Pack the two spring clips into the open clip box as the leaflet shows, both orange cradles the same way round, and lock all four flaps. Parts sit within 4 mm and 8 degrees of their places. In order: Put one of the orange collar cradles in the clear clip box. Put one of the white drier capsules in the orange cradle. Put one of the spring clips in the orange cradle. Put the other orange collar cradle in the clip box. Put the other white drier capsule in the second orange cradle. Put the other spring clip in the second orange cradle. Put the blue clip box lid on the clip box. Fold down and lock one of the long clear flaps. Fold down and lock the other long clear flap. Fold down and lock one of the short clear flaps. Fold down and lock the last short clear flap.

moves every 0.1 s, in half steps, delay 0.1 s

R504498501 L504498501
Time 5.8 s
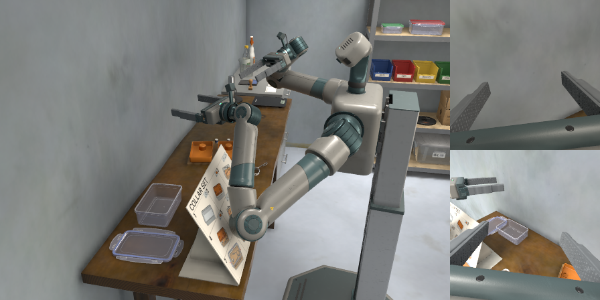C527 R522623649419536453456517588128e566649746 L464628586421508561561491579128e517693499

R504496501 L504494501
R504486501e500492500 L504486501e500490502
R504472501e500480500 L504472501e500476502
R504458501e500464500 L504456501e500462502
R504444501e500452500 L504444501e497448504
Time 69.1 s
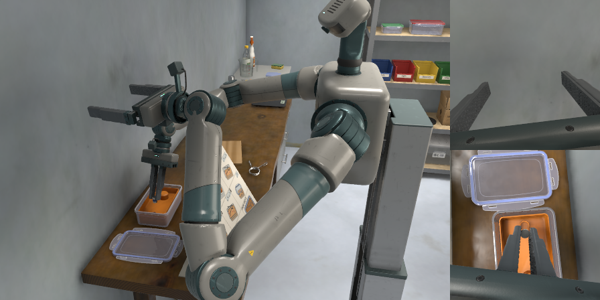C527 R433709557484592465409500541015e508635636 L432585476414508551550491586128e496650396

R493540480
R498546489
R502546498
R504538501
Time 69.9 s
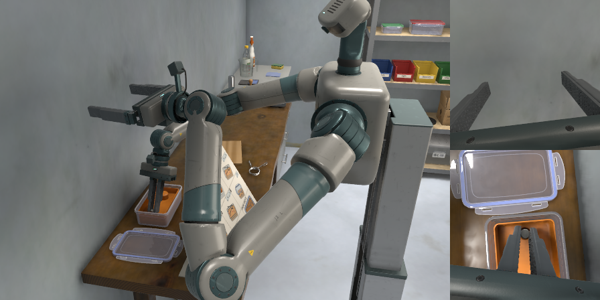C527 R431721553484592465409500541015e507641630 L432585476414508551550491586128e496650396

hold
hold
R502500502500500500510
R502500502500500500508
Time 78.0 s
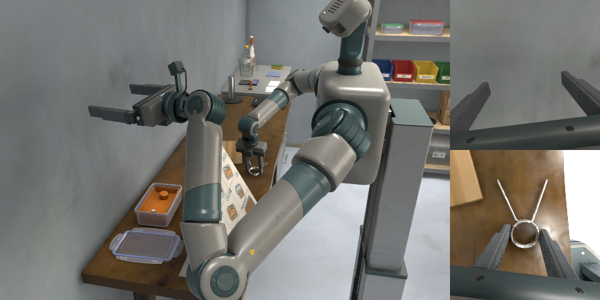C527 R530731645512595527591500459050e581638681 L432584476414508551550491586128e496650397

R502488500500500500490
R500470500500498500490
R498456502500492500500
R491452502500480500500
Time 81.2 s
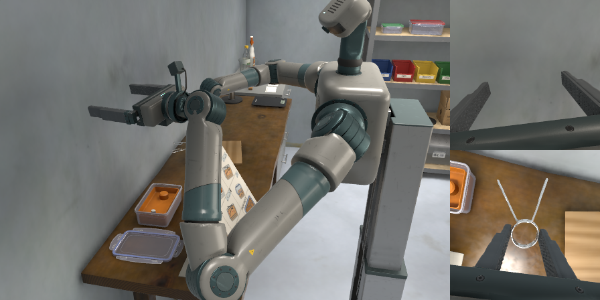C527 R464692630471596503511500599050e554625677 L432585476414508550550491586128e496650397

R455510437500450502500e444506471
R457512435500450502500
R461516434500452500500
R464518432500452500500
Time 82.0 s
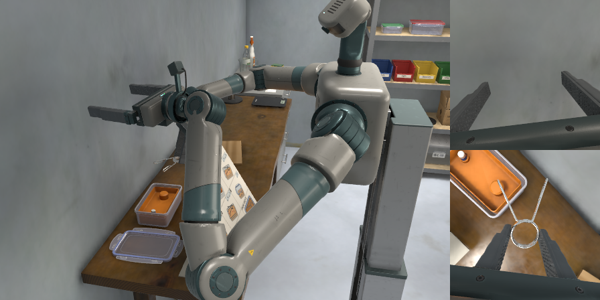C527 R450698609474596487456500590050e537628667 L432585476414508550550491586128e496650396

R478528433500450502500
R479528435500450500500
R481530436500452500500
R483530438500450500500
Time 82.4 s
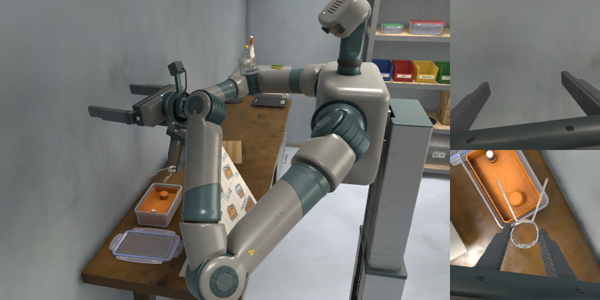C527 R445703598478595480432500573050e530631661 L432585476414508550550491586128e496650396

R484530442500450502500
R486528446500452502500
R488524457500456502500
R490518468500464500500
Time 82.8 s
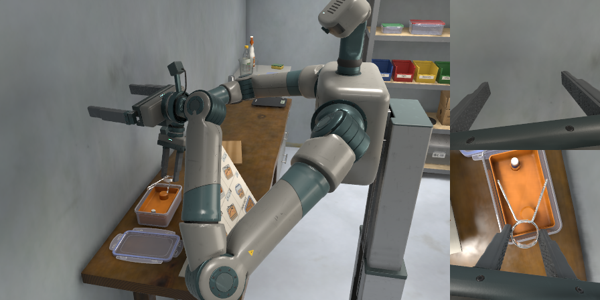C527 R442709588486595474413500548050e521635652 L432585476414508550550491586128e496650396

R491512480500474500500
hold
hold
hold
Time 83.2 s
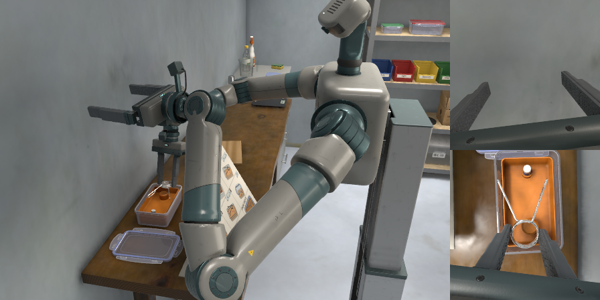C527 R440711584490595472407500536050e519636649 L432585476414508550550491586128e496650396

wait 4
R504498503
hold
hold
hold
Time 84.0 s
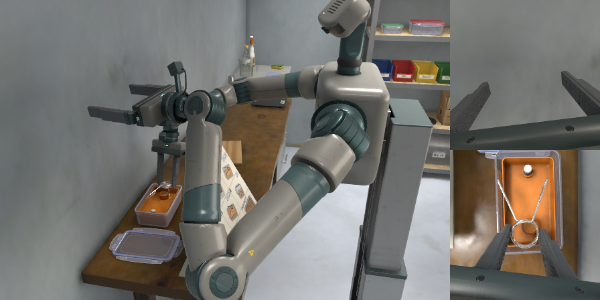C527 R440711584490595472406500535050e519636649 L432585476414508551550491586128e496650396

hold
R489506492
R479516484500502500500
R479536482
R488554488
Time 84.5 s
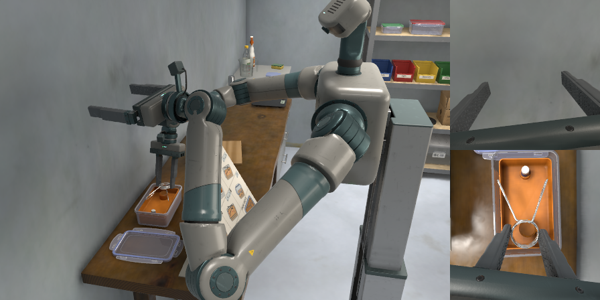C527 R438713583490595472407501536050e518637647 L432584476414508550550491586128e496650396

R496556499
R501548504
R503528507
hold
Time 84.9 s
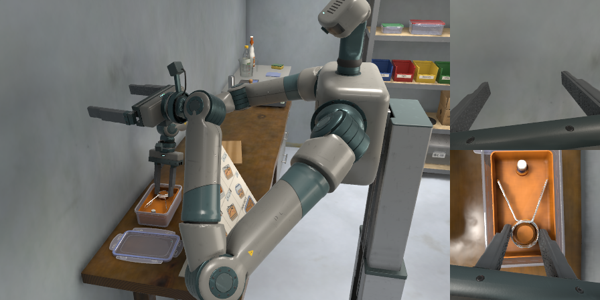C527 R437722582490596472407501536050e516641644 L432585476414508551550491586128e496650396

hold
hold
hold
R502498500500500500510
R502498500500500500506
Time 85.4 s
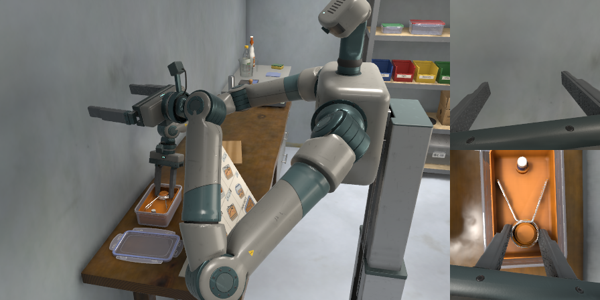C527 R437723583489595472407500536050e517642644 L432585476414508551550491586128e496650396

hold
hold
R504486501
R504466501
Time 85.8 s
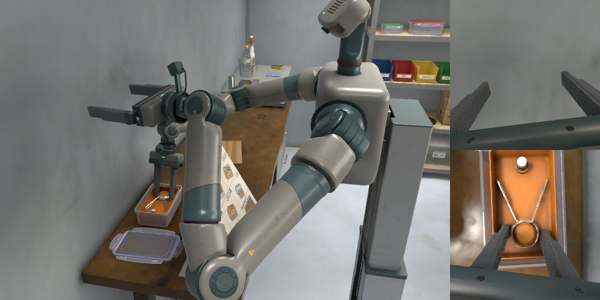C527 R437723583490595472407500536056e517642644 L432585476414508551550491586128e496650396

R503442505500502502500
R502424511500508502500e497458518
R509420530498514500500
R515424564498522500500
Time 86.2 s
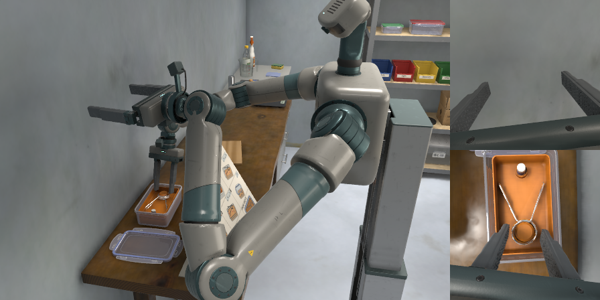C527 R437716583488595472407500537056e517638646 L432585476414508551550491586128e496650396

R521438595498526500500
R525452617498530502500
R527464627498530502500
R529474631498530502500
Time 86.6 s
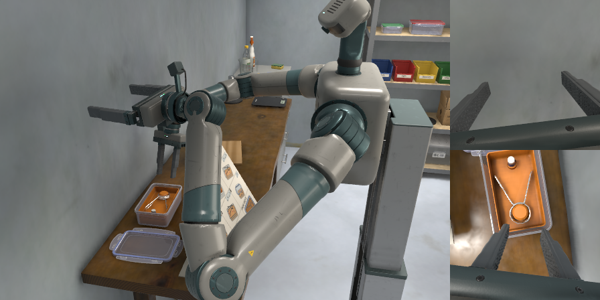C527 R439705596485595473413500550056e524632656 L432585476414508551550491586128e496650396

R529480631498528502500
R528486633498528502500
R529492631498528502500
R529498631498530502500
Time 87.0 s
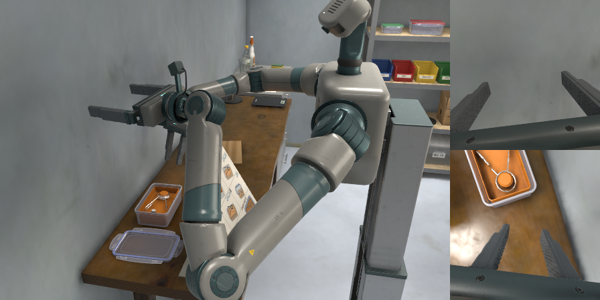C527 R444701617479595475423500563056e537629666 L432585476414508551550491586128e496650396

R527506619498528502500
R521510597498526502500
R514512566500518500500
R510508536
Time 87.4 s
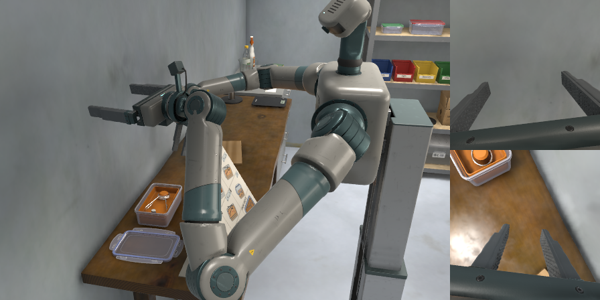C527 R448702637474594477434500575056e547628673 L432584476414508551550491586128e496650396

hold
hold
hold
hold
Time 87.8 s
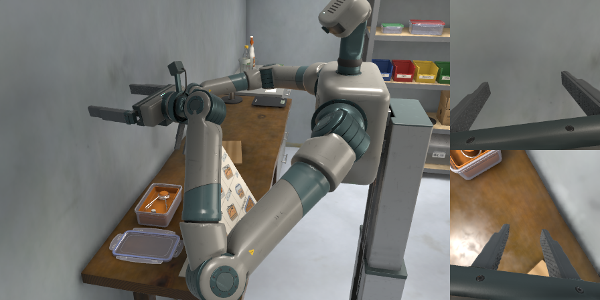C527 R448703642474594479437500578056e549629674 L432585476414508551550491586128e496650396

hold
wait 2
R503498496
hold
hold
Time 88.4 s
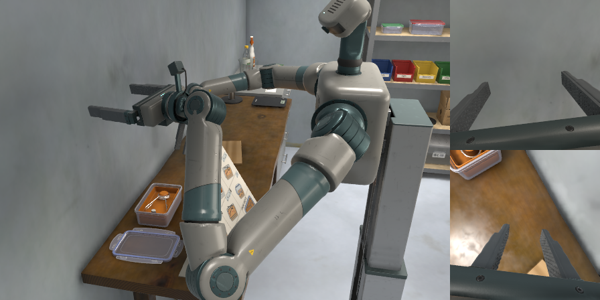C527 R449703642474594479437500578056e549629674 L432585476414508551550491586128e496650396

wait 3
L499502504500500498500
L496510511501502494500
L492520523502504490500e489504514
L485532536503506486500e487504518
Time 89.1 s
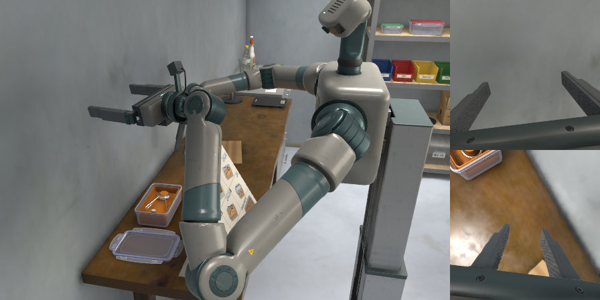C527 R449703642474594479437500578056e549629674 L432585477414509551550490586128e495650397

L481542547503506482500e484502519
L477556561504508478500e481502525
L477566571503510474500e476502530
Re494496499 L476578583502510470500e470502539
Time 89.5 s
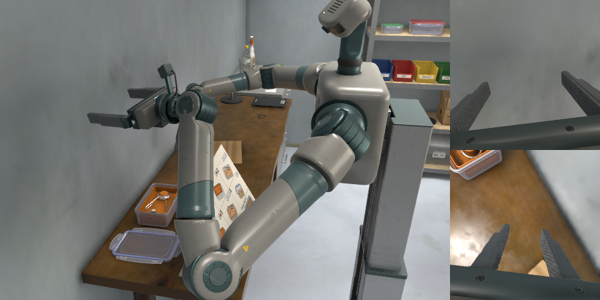C527 R449703642474594479437500578056e549629674 L428592484417516554552484584128e493650400

L477588591500510465500e468500541
L479600602499510463500e468500543
L484612607497510461500e467498547
L491622612495508458500e464496552
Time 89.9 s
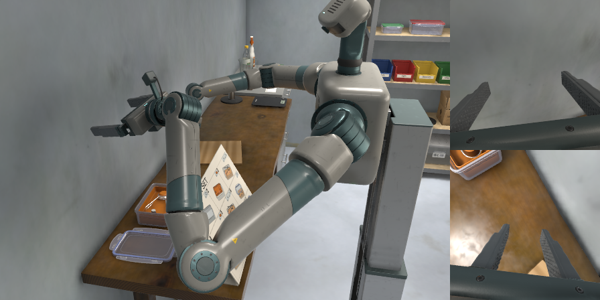C527 R449703642474594479437500578056e549628674 L424606499425530558552474581128e488650406

L497632613494508458500e464494554
L504640613490506457500e463490558
L511646608485504459500e463488558
L518652601483502460500e464488561
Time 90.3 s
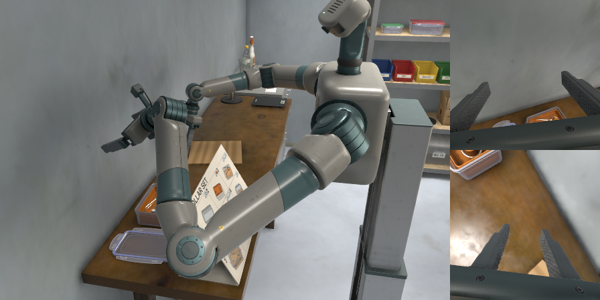C527 R449703642474594479437500578056e549628674 L422627518436548560548464580128e482649415

R502498498 L524656592479500461500e464484561
L528656580476498463500e464482561
L530654567476496467500e466478561
L531652551473492469500e469478559
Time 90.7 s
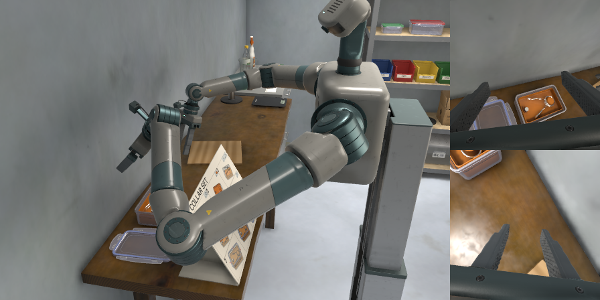C527 R449703642474594479437500578056e549628674 L425653534450568554541463584128e476647425

L532648536472492475500e473478558
L529640522469490478500e473476556
L527632509471490482500e476476553
L521620496470488484500e478478551
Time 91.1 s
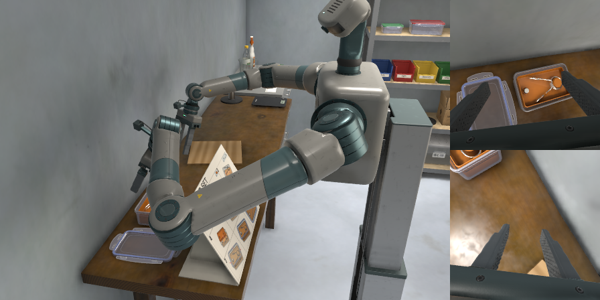C527 R449703642474594479437500578056e549628674 L430678542459582540531472591128e472643434

L517608487472488489500e481480545
L514596480473490491500e484480544
L509584475476490496500e487482538
L505570472478490496500e488482534
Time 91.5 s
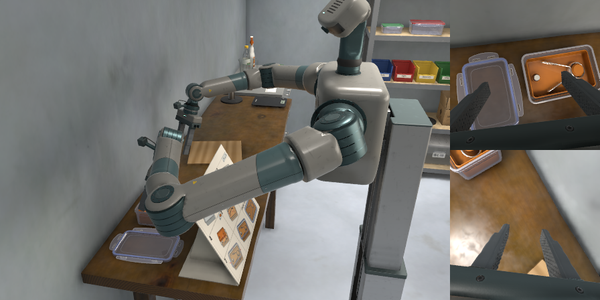C527 R449703642474594479437500578056e549628674 L432697541464590523524485596128e469640441

L503558472480492498500e490486531
L501546474484492499500e491486525
L500534478488494500500e494490521
L499522484492496501500e495492515
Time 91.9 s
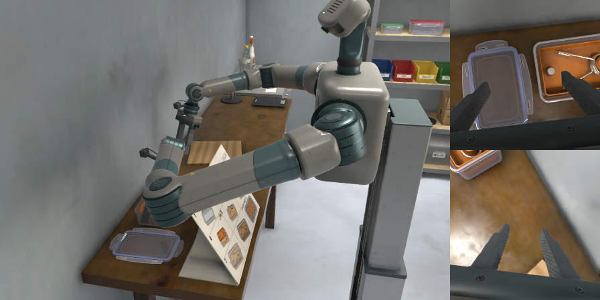C527 R449703642474594479437500578056e549628674 L433708537464593510518496598128e467637446

L500514488
hold
hold
hold
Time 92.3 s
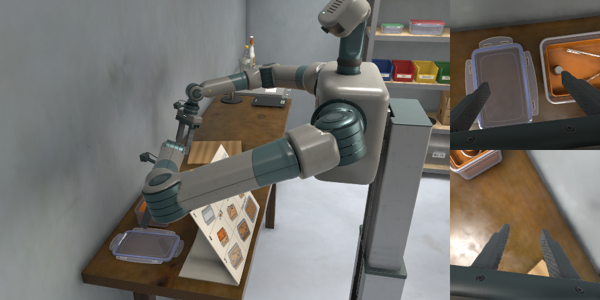C527 R449703642474594479437500578056e549628674 L432711536464593506517500599128e467636447

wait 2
L503496496
L505496495
hold
L503496496
hold
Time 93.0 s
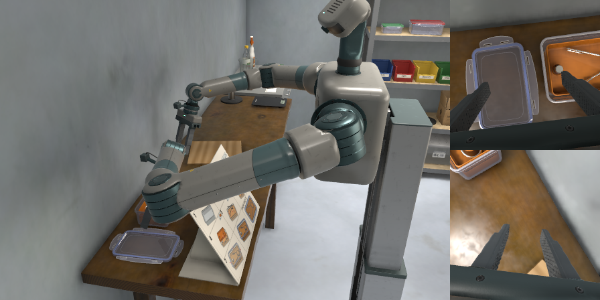C527 R449703642474594479437500578056e549628674 L433711535464593506517500599128e467636447

hold
L502498498500500500460
L503498496500500500460
L503498496500500500460
L501498496500500500460
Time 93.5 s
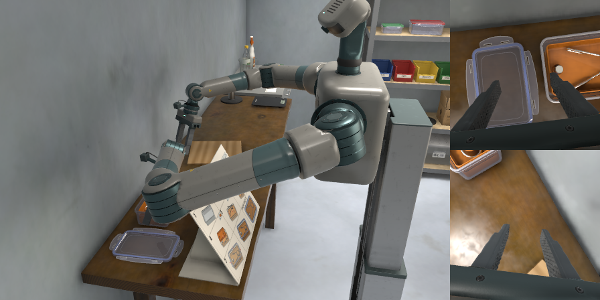C527 R449703642474594479437500578056e549628674 L433711535464593506517500599077e467636447

L500498498500500500460
L500498498500500500473
L502498498
hold
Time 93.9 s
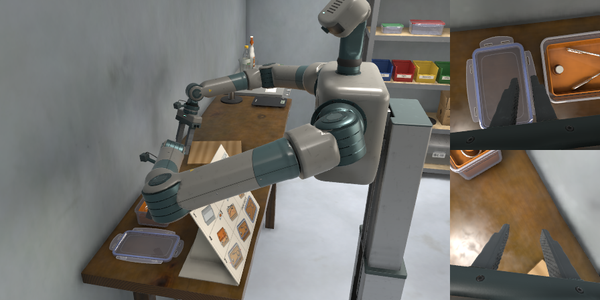C527 R449703642474594479437500578056e549628674 L433711535464593506517500599022e467636447

L503508496
L503532496
L503560496
L502584498
L502592498
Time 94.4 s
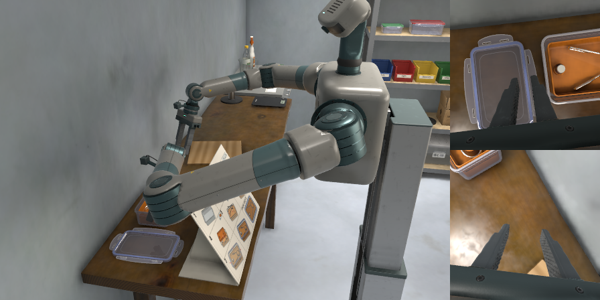C527 R449703642474594479437500578056e549628674 L433715535464593506517500599022e467638447

L502578498500500502500
L503554496
L503528496
hold
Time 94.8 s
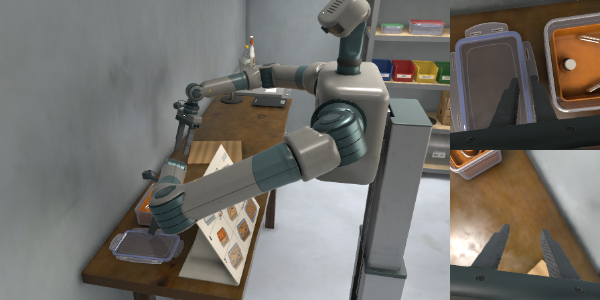C527 R449703642474594479437500578056e549628674 L433729535464593506517500599022e470646449

hold
hold
L502502498500500500478
hold
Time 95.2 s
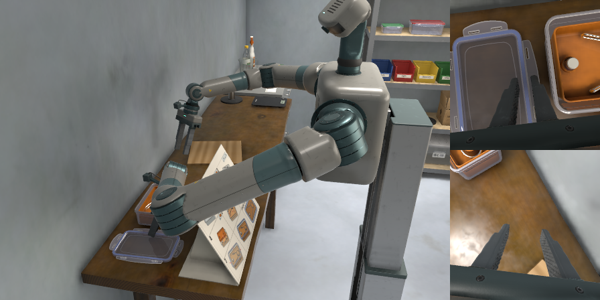C527 R449703642474594479437500578056e549628674 L433730535463593506517500599022e470647449

hold
hold
L503502496
L503484496e493484503
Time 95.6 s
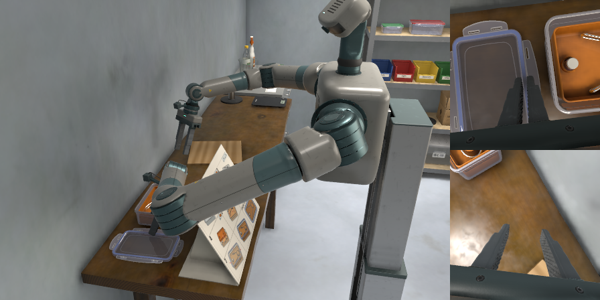C527 R449703642474594479437500578056e549628674 L433730535463593506517500599008e470647449

L503460496
L502424498
L502398498
L504398499500508498500
